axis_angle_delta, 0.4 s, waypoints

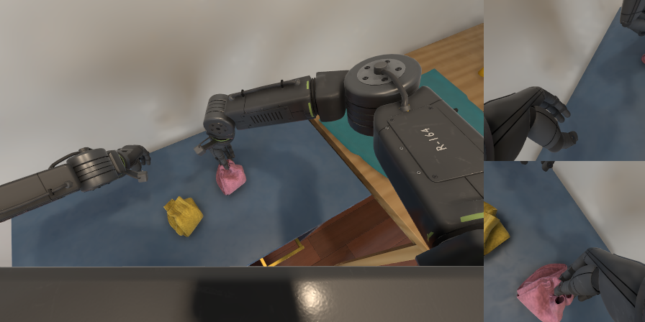R 436 50 201, -39 -33 -86, 66 55 -52, 0, tips 12 33 106, 16 45 106, 3 44 106, -11 38 102, -23 40 92. L 420 274 213, 0 0 -100, -100 0 0, 24, tips 13 -21 104, 18 -58 106, 3 -58 106, -10 -58 102, -23 -60 91. Base. Head 0 60. Camera 120 2 777, 50 0 -87, 0 -100 0

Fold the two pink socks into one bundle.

right position: 1.2 1.1 -2.9; rotation: -0.64 0.76 0.01 8.1; thumb: 0.4 2.7 -1.1; index: 0.1 -1.4 -0.5; middle: 0.1 -0.7 -0.4; ring: 0.0 0.0 0.0; little: 0.0 0.0 0.0
left position: 0.0 0.0 0.0; thumb: 0.0 0.0 0.0; index: 0.0 0.0 0.0; middle: 0.0 0.0 0.0; little: 0.0 0.0 0.0
base: 0.0 0.0 0.0
